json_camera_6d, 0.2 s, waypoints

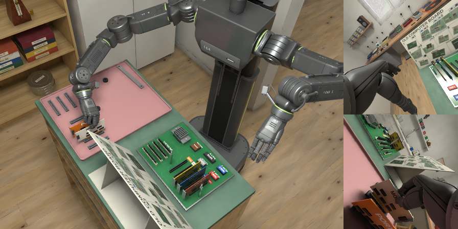R -325 45 1385, -19 85 49, 65 48 -59, 0, tips 13 36 103, 20 44 105, 5 44 105, -8 35 48, -18 35 43. L 268 94 1047, -4 62 78, 61 -60 52, 81, tips 13 10 103, 18 -89 104, 3 -90 105, -11 -90 102, -24 -88 86. Base. Camera 1202, 4 -63 -78
{"right": {"position": [-0.325, 0.045, 1.385], "rotation": [0.735, -0.208, 0.645, 0.650, 0.484, -0.585], "gripper": 0.000, "thumb": [0.013, 0.036, 0.103], "index": [0.020, 0.044, 0.105], "middle": [0.005, 0.044, 0.105], "ring": [-0.008, 0.035, 0.048], "little": [-0.018, 0.035, 0.043]}, "left": {"position": [0.268, 0.094, 1.047], "rotation": [-0.795, -0.495, 0.352, 0.606, -0.604, 0.518], "gripper": 0.081, "thumb": [0.013, 0.010, 0.103], "index": [0.018, -0.089, 0.104], "middle": [0.003, -0.090, 0.105], "ring": [-0.011, -0.090, 0.102], "little": [-0.024, -0.088, 0.086]}, "base": [0.000, 0.000, 0.000]}

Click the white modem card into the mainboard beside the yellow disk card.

{"right": {"position": [-0.307, 0.025, 1.358], "rotation": [0.735, -0.207, 0.646, 0.651, 0.484, -0.585], "gripper": 0.000, "thumb": [0.019, 0.074, 0.075], "index": [0.015, 0.022, 0.092], "middle": [0.003, 0.023, 0.090], "ring": [-0.008, 0.036, 0.047], "little": [-0.018, 0.035, 0.043]}, "left": {"position": [0.269, 0.094, 1.047], "rotation": [-0.795, -0.494, 0.352, 0.606, -0.604, 0.518], "gripper": 0.081, "thumb": [0.013, 0.010, 0.103], "index": [0.018, -0.089, 0.104], "middle": [0.003, -0.090, 0.105], "ring": [-0.011, -0.090, 0.102], "little": [-0.024, -0.088, 0.086]}, "base": [0.000, 0.000, 0.000]}
